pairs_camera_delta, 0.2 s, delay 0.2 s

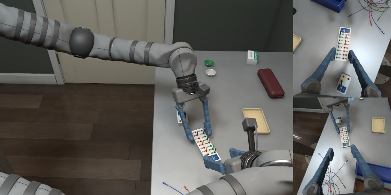R 200 163 784, -19 8 98, 95 -22 21, 62. L 169 115 952, 25 94 21, -94 29 -16, 44. Camera 779, -1 -71 -70

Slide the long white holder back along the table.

R: position x=+0 y=+0 z=+0 | L: position x=+41 y=-52 z=+49 rotation rx=+0.1 ry=+0.4 rz=+0.2 grip=-10
